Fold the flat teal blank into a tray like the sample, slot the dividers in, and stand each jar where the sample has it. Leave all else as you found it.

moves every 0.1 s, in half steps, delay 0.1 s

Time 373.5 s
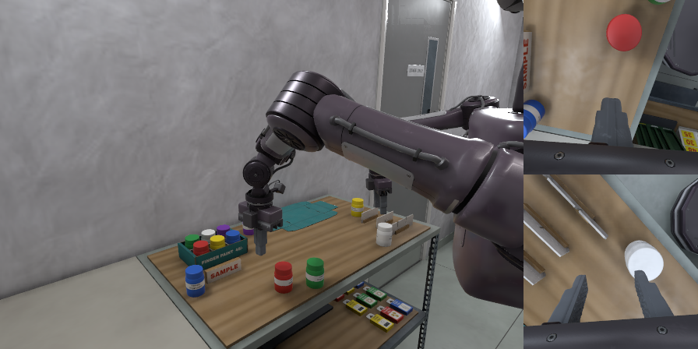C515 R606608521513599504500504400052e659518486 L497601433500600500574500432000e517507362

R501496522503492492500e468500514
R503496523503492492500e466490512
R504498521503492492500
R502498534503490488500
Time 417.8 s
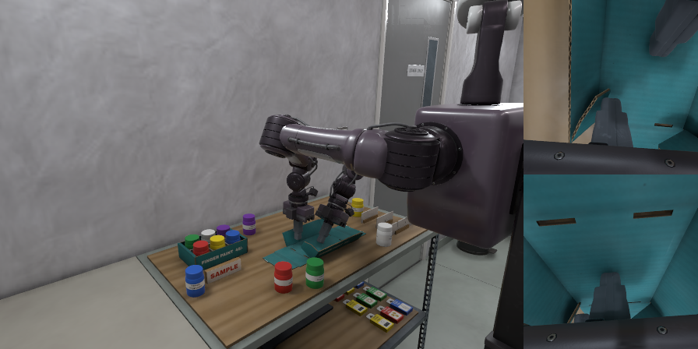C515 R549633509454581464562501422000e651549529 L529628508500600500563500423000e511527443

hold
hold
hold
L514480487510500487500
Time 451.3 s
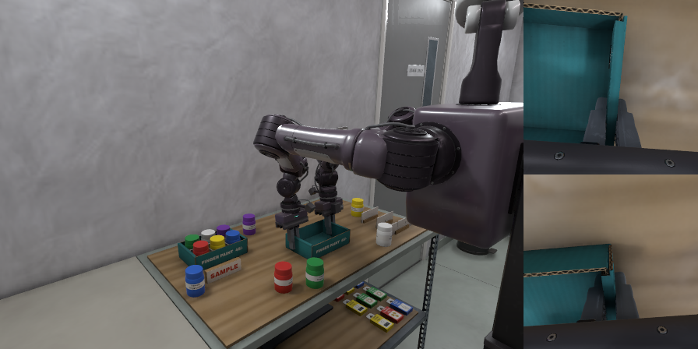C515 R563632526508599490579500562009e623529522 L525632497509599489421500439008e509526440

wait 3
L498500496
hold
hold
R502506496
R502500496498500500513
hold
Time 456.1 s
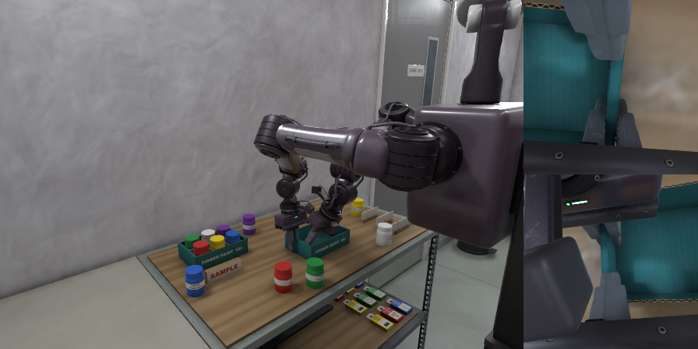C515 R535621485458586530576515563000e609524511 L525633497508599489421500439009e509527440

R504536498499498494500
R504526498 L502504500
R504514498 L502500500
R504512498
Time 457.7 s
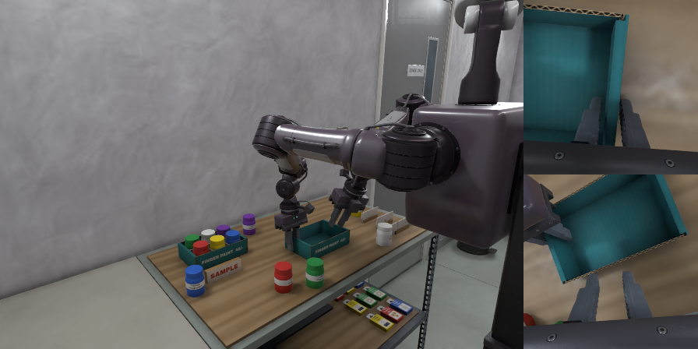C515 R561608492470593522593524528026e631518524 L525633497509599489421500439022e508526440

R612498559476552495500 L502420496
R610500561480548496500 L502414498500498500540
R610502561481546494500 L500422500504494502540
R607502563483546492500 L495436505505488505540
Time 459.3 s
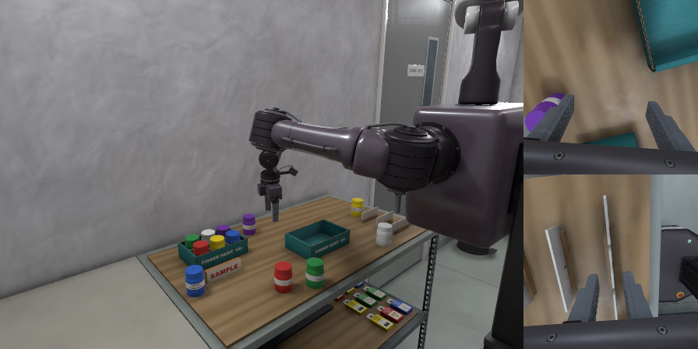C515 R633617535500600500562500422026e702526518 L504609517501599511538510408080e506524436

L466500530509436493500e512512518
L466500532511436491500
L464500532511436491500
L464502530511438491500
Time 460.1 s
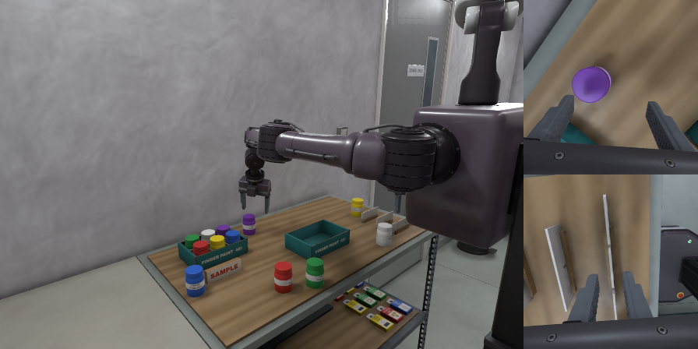C515 R633617535500600500562500422026e702526518 L489609532497597526598508482080e511532443

L475500521509454489500
L484500512507468491500
L494498503505484495500
hold
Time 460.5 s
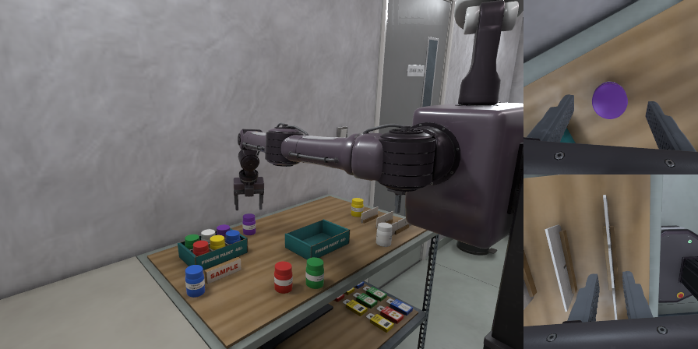C515 R633618535500600500562500422026e702526518 L484610537496595530599500513080e515534447

L501498494
hold
hold
hold
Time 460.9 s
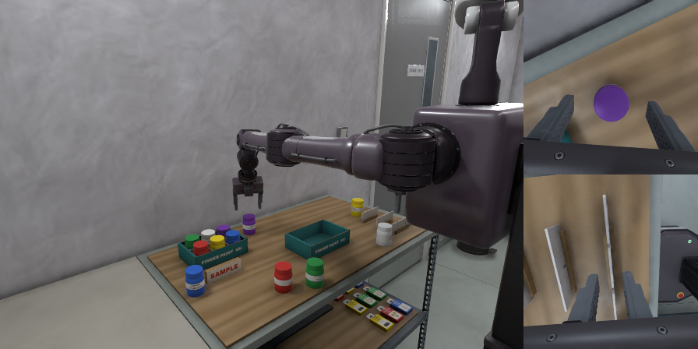C515 R633617535500600500562500422026e702526518 L484610537496595531599500514080e515534447

hold
R498498496 L503498492
R497498494 L503498490
L503498490
hold
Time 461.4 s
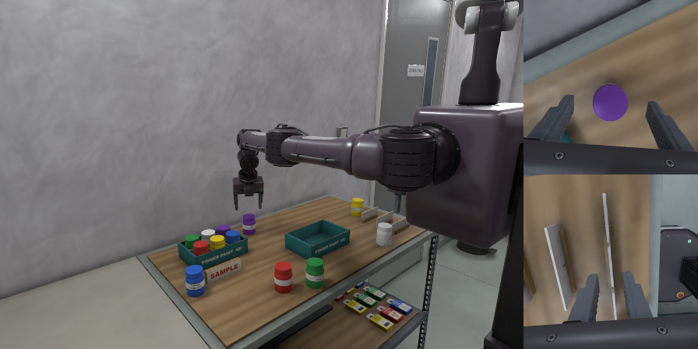C515 R633617535500600500562500422026e701526518 L484609537496595531599500514080e514534446

hold
R502522500
R504544500
R504548498
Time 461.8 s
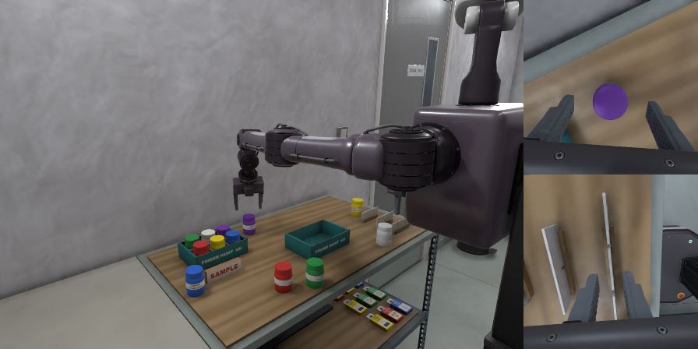C515 R633622535500600500562500422026e701528519 L484609536496595531599500514080e514534446

R502542498500500500474
R500526498
hold
R500498496502500500500
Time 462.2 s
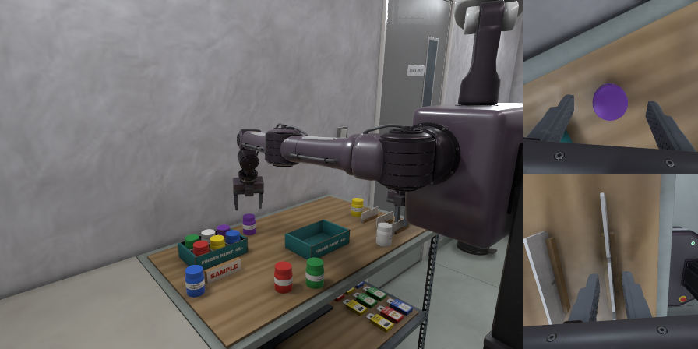C515 R633629535500600500562500422017e699529520 L484610537496595531599500514080e514534446

hold
hold
R500494498
R498472498
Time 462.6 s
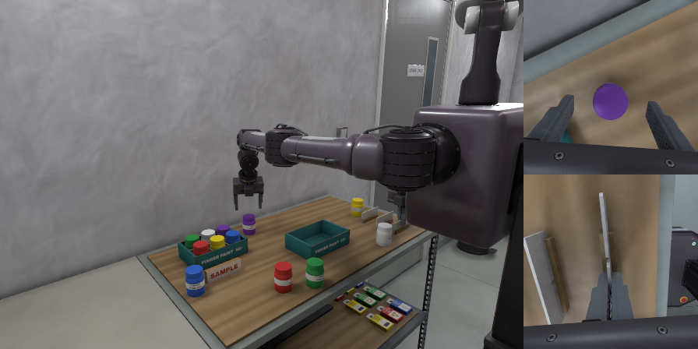C515 R633628535500600500562500422002e700529520 L484609536496595531599500514080e514534446

R498446498
R498420496e505476495
R495406493e500466496
R467410486e477456511
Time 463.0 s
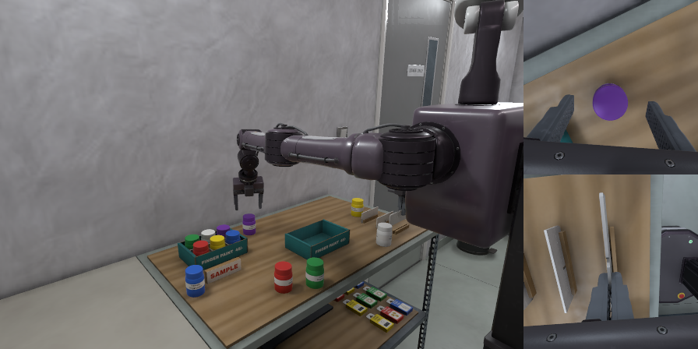C515 R633613535499600501562501422002e702525518 L484609537496595531599500514080e514534446

R438428479e440444527
R413458472e411444538
R395484466e391448538
R388496463e381454533
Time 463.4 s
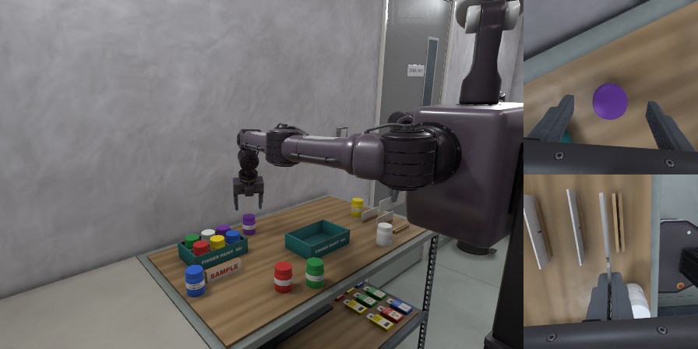C515 R618603530500600500562500422002e692516522 L484610536496595531599500514080e514534446

R388496461e380468524
R390496461500502502500e382480514
R390496461e382490506
R390496463
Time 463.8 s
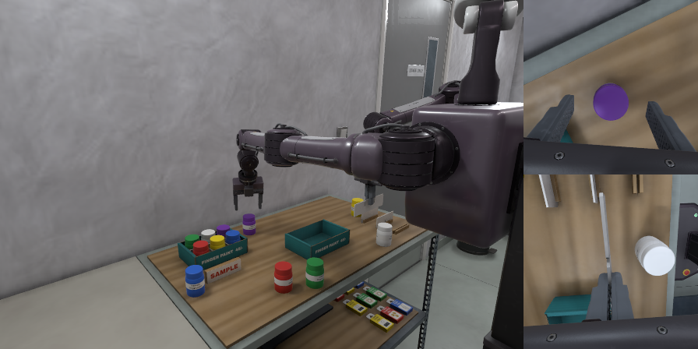C515 R591602521500600500562500421002e660507527 L484610536496595531599500514080e514534446

R390496463
R390496463
R392496463
R395496464e392506463
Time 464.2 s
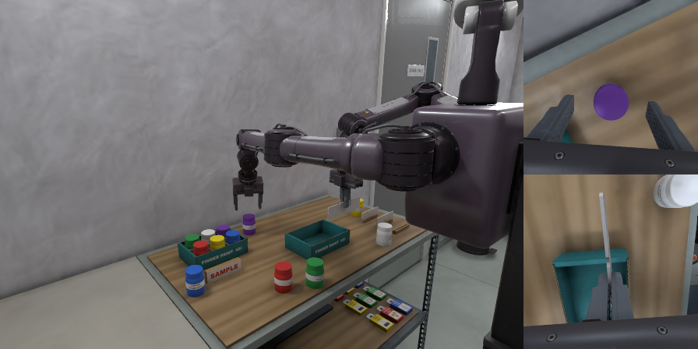C515 R566602513500600500562500421002e636508524 L484610536496595531599500514080e514534446

R399496466e402506458
R423498473e422508461
R448498482
R475496491
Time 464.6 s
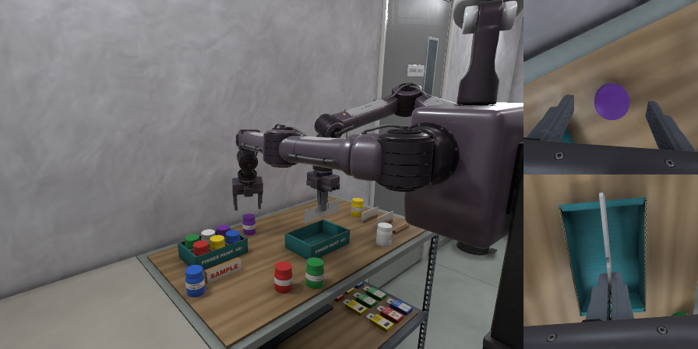C515 R548602507500600500562500421002e619509516 L484610536496595531599499514080e514534446

hold
hold
hold
hold
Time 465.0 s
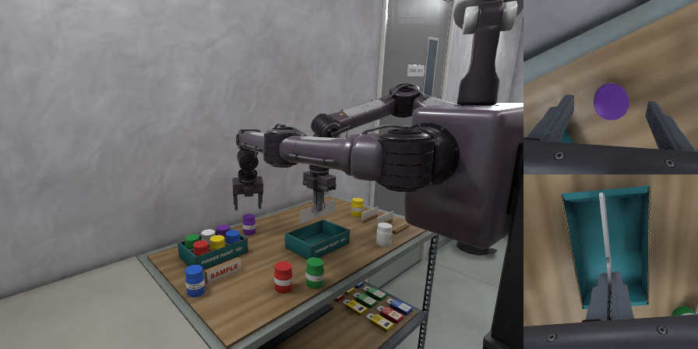C515 R547601507500600500562500421002e618509515 L484609536496595531599500514080e514534446

hold
R504500500
R506500503
hold
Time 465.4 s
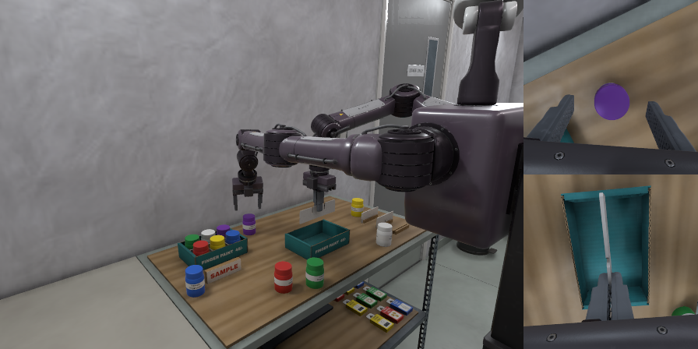C515 R547601507500600500562500421002e619509515 L484610536496595531599499514080e514534446

hold
hold
hold
R502522496
R502544496500502498500
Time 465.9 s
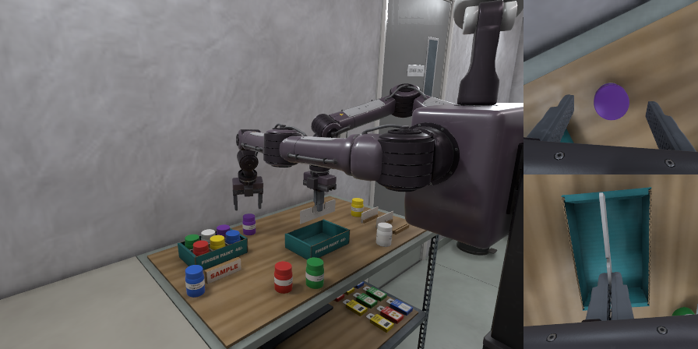C515 R547602507500600500562500421002e618510516 L484610536496595531599499514080e514534446

R504560496
R502562498
R502558498
R504550498
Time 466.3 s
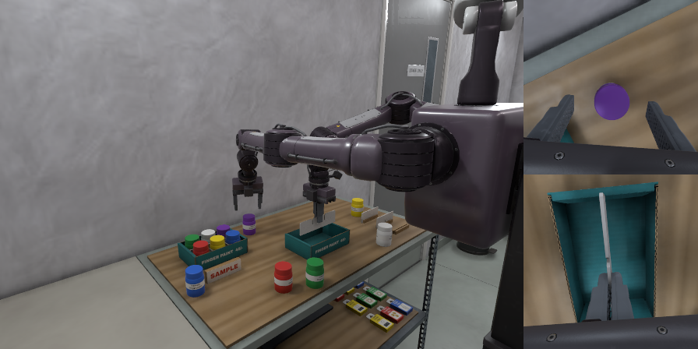C515 R547615507501600500561499421002e615518516 L484610536496595531599499514080e514534446

R504550498
R504550498
R502538498
R502524498500500500514
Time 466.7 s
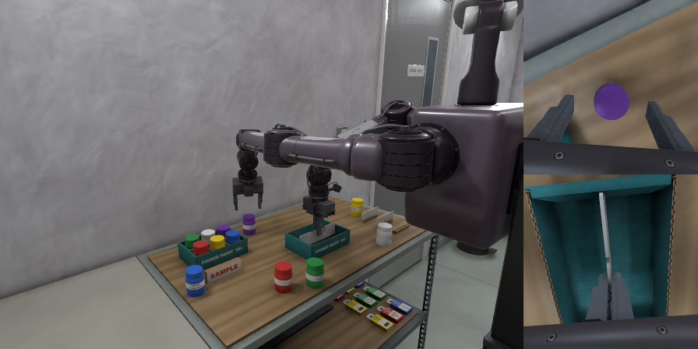C515 R547626507501600500561500421002e614525516 L484610536496595531599500514080e513534446

R504512500e493504495
hold
hold
hold
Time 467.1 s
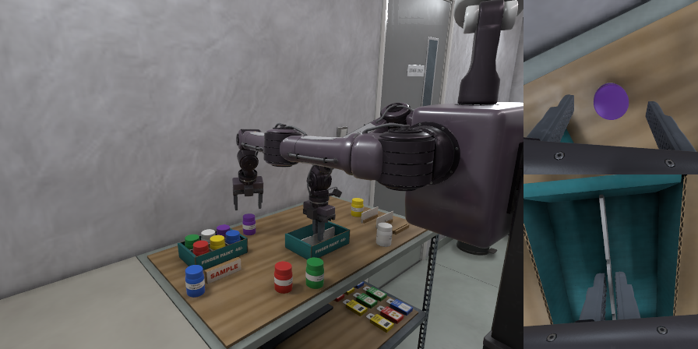C515 R548629507501600500561500421016e613525515 L484609536496595531599500514080e514534446

hold
R502492498
R502470498
R504444498500500502510
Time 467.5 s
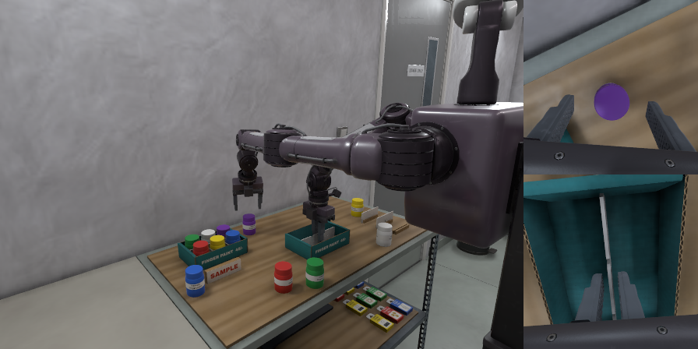C515 R547628507501600500561500421016e613523515 L484610536496595531599499514080e514534446

R506418501
R515406506
R548428524
R584462542e574470535
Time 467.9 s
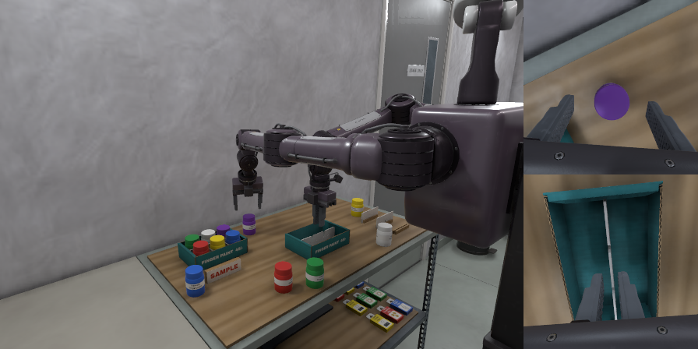C515 R548612508500600500561500421017e618516517 L484610536496595531599499514080e514534446

R604486554e592480539
R610496559e595488533
R610500557
R608500555
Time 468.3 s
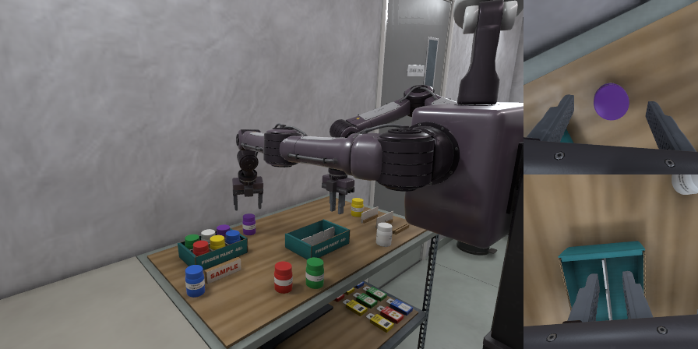C515 R571608521500600500561500421026e644510527 L484610537496595531599500514080e514534446

R606500555500498498500
R606500557e590498504
R606500557e591496496
R606500557
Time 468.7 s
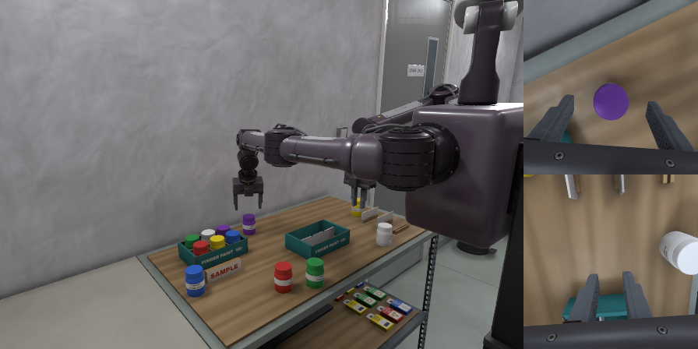C515 R592608532500600500562500421026e661510528 L484609536496595531599500514080e514534446

R606500555
R604500554
R599512552e566514484
R585526544
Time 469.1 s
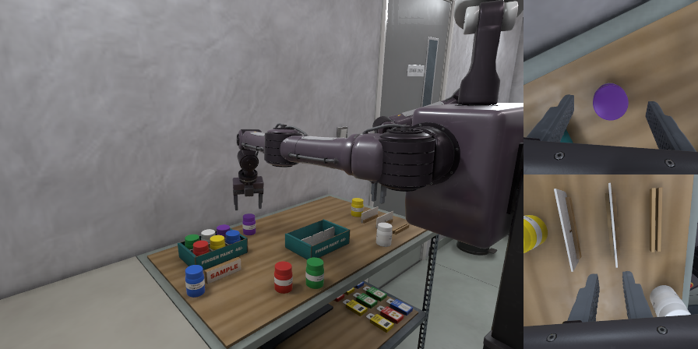C515 R615608545500600500562500421026e682512525 L484609536496595531599500514080e514534446

R550540524
R517546506e499532508
R500528498
R498508498
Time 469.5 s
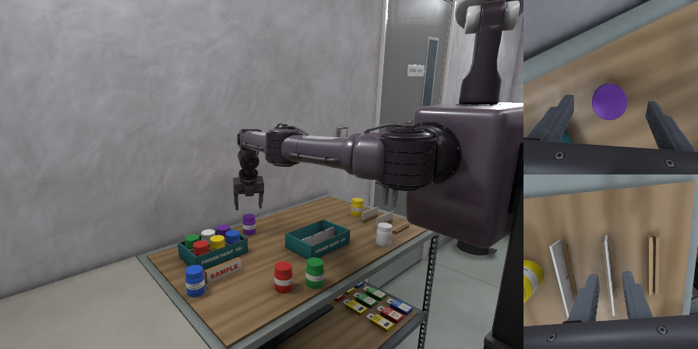C515 R627617551501600500562499421026e689518524 L484609537496595531599500514080e514534446

hold
hold
hold
hold
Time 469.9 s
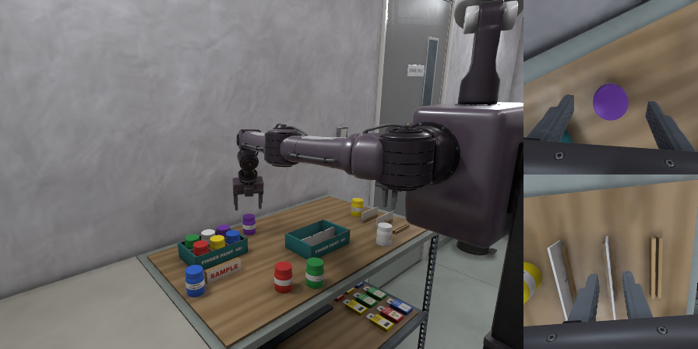C515 R627617552501600500562500421026e689518524 L484609536496595531599500514080e514534446

R498498496
R496496496
hold
hold
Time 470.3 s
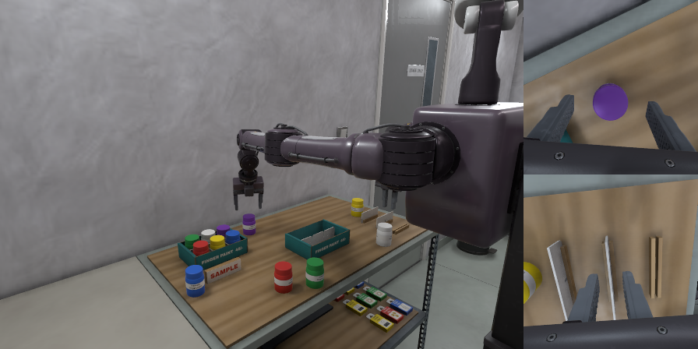C515 R626617551501600500562500421026e689518524 L484610537496595531599500514080e514534446

hold
R502522498500498502500e493516505
R502544502e491530509
R502552502e487532511
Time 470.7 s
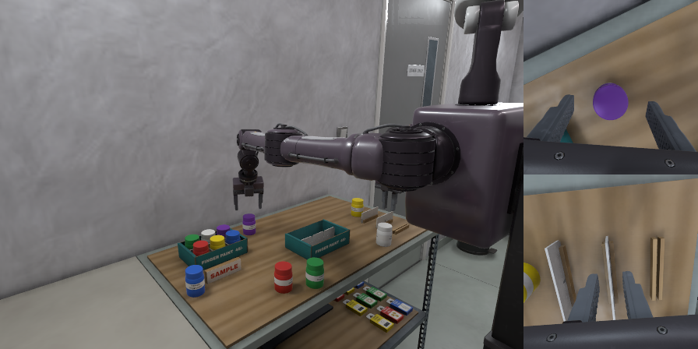C515 R627621551500600500562500422026e689519524 L484610536496595531599500514080e514534446

R502544498500500500474e489530509
R500526496e493518505
hold
hold
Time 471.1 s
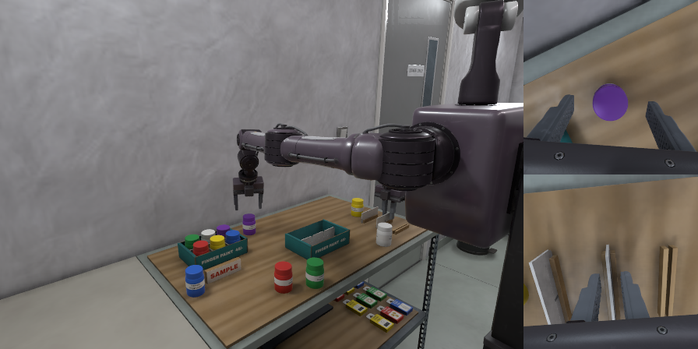C515 R627629552500600499562500422007e688525526 L484610537496595531599500514080e514534446

hold
hold
R500492498
R500470498
R498440498
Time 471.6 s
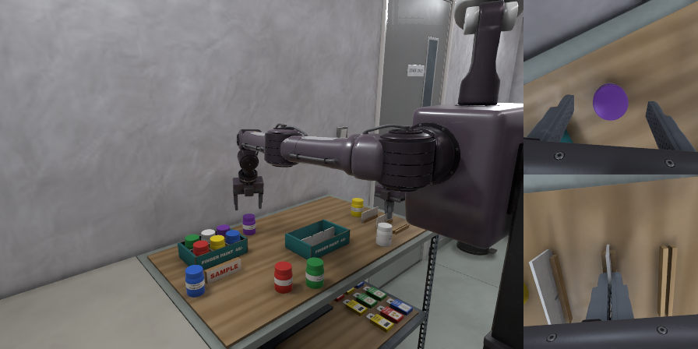C515 R627628552500600500562500422002e688525525 L484610537496595531599500514080e514534446

R496412496500498500500
R491398491500494500500
R461414475500480500500e475464505
R424442459500464498500e439462519
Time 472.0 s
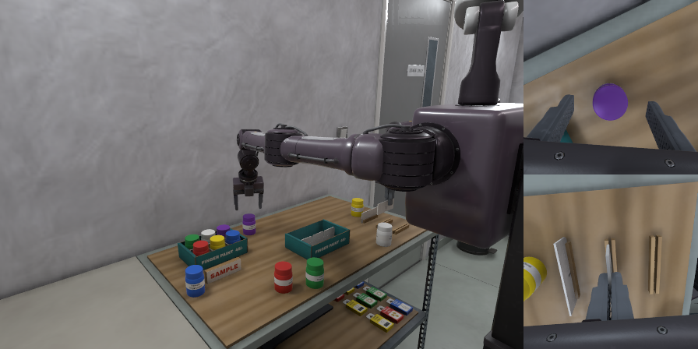C515 R626611552499600500564500423002e692520523 L484609536496595531599500514080e514534446

R399472448500452498500e414470526
R390494443500446500500e400482525
R388504441500444500500e395486520
R388504441500442502500e390486511
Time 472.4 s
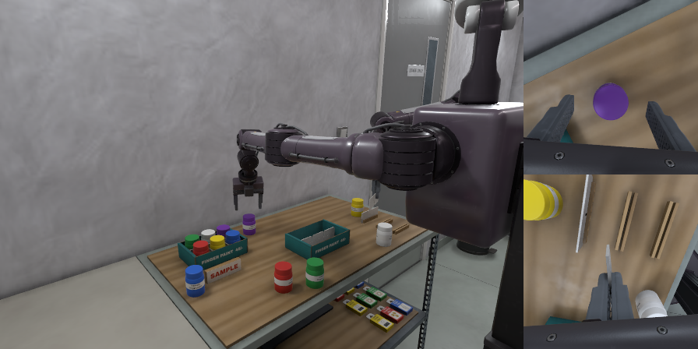C515 R606604542500600500586500448002e676514528 L484610536496595531599500514080e514534446

R390504441500444502500
R390504439500444502500
R388502441500444502500
R390504441500444502500
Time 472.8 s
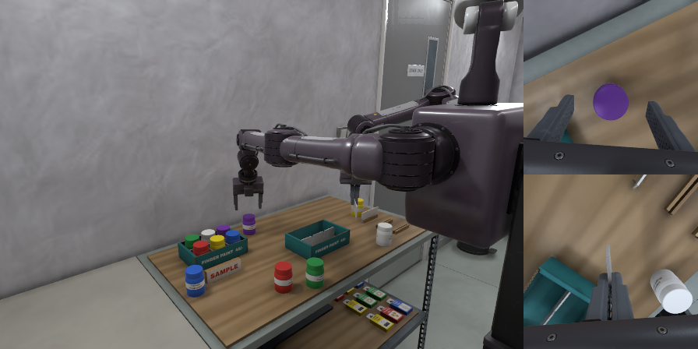C515 R582605529500600500599500490002e652511528 L484609536496595531599500514080e514534446

R388504441500444502500e383496464
R390504441502446500500
R392502443502446502500
R400504446500448502500
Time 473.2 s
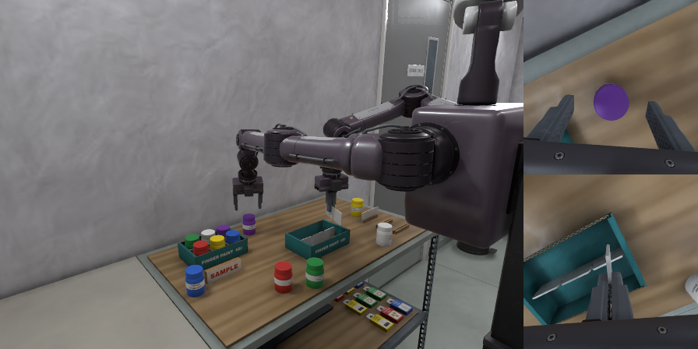C515 R554606514500600500593500537002e621511518 L484610536496595531599500514080e514534446

R420502457500458502500
R445500469500470502500
R474498485
R496498496500496502500
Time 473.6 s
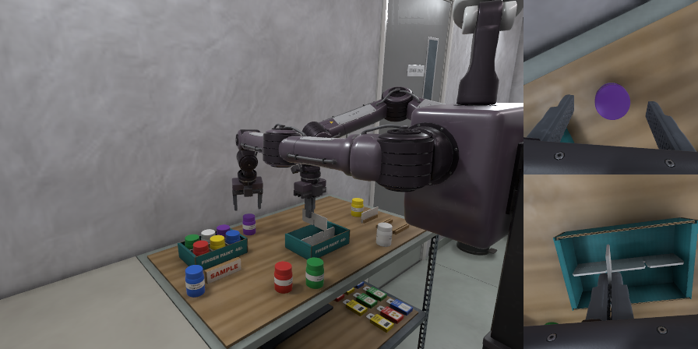C515 R537607506500600500579500561002e609512509 L484610536496595531599499514080e514534446

hold
hold
hold
hold
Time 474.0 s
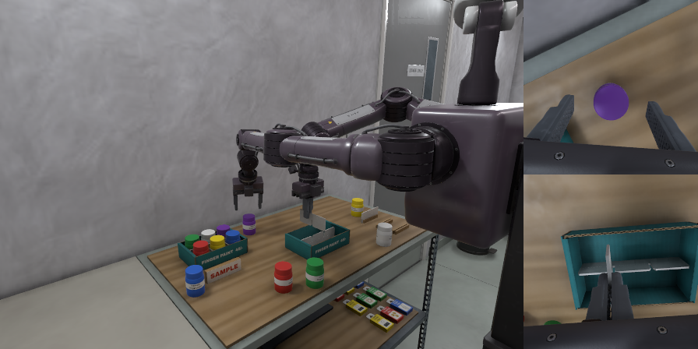C515 R538607506499600499579501562002e609512509 L484610536496595531599500514080e514534446

R504500498
hold
R506500501
hold
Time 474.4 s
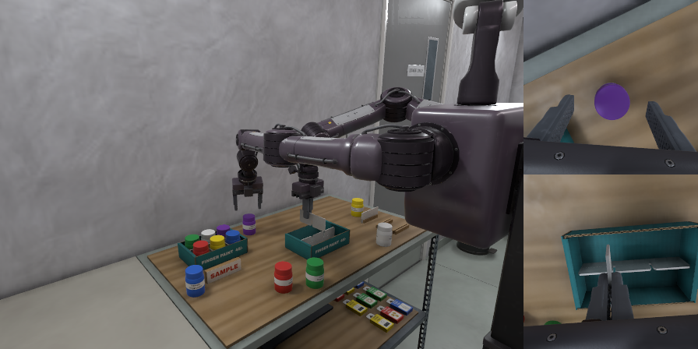C515 R537607506499600499579501562002e609512509 L484610536496595531599499514080e514534446

hold
hold
R506524503502502498500
R505548505
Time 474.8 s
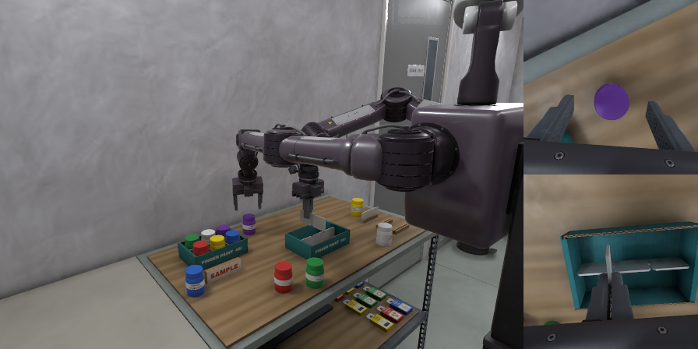C515 R538609506500600500579500561002e609513509 L484610536496595531599500514080e514534446

R504560504
R504558502
R506556501
R506552499
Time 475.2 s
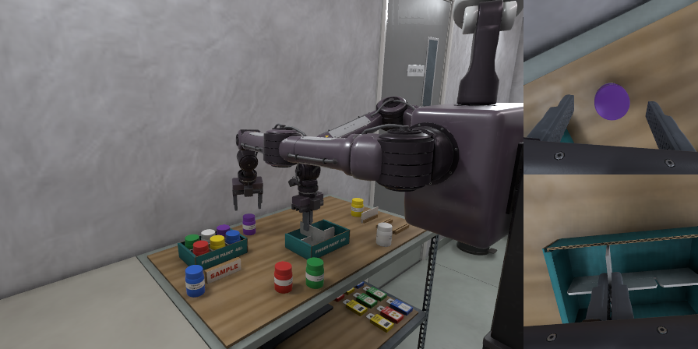C515 R538622507500600500579500561002e607521509 L484610536496595531599499514080e514534446

R504544498
R504536500
R504518500
hold
